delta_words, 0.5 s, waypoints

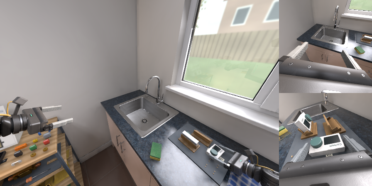R 484 594 352, -46 34 82, 87 0 49, 110. L -372 299 359, 49 35 80, 79 19 -58, 110. Base. Camera 629, 0 45 89, 100 0 0

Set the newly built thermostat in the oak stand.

R left 1 down 1 away 1 tipaway 0 close 40 L right 0 B500500500
